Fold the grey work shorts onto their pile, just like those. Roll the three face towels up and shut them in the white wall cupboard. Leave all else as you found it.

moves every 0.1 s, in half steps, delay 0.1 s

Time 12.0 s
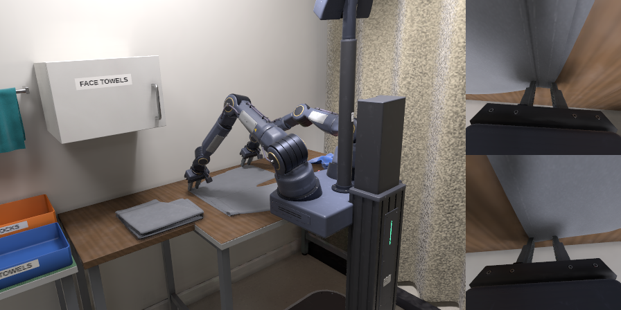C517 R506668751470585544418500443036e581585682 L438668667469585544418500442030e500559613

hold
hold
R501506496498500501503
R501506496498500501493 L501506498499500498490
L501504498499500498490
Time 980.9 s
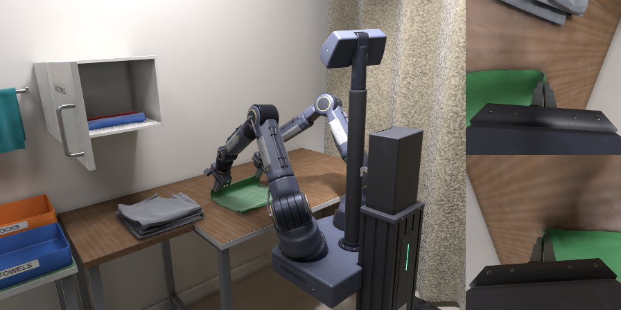C517 R520659673468584544550555433002e593562615 L469659636467583544451445567003e523561558

R505510488521500515500 L506502490521500515500
R505516488515500510500 L506502492516500512500
R506506492510500508500 L505502495513500509500
R509502494508502506500e388538383 L502504493510500508500
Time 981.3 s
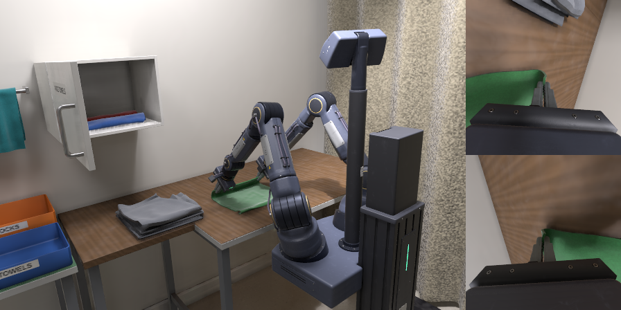C517 R521662671460574554544567441002e575561594 L470660634459573555457432559003e527560558

R508496498510502508500e389558387 L504504493510500508500
R503496497518500512500e392580391 L505506495515500510500
R502496499523500517500 L505508495520500513500e495510514
R501506502518502512500 L501512498515500510500e487512514
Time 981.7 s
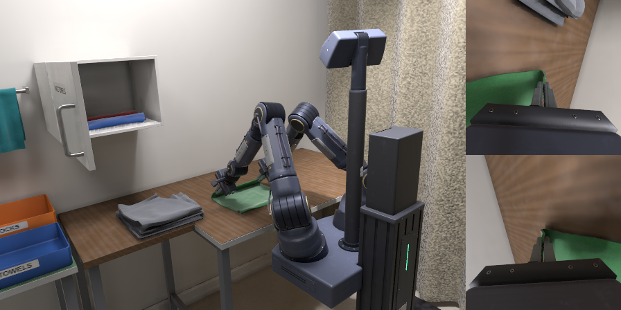C517 R522662670455566560539575447002e554575573 L471661633455565562462424552003e527561560

R499512504 L498516501505498505500e488512516
R498520507497500497500 L500520506495500497500e491512513
R496520507490500494500 L498516509490500494500e492510510
R495510505492500494500 L498510507492500494500e493506506
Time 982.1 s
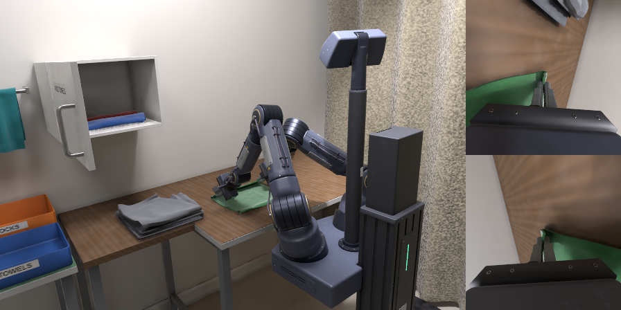C517 R521665671454563562538577449002e551578574 L471665634454563563463422551003e525564562

L501504502
R502498499500500500500
hold
hold
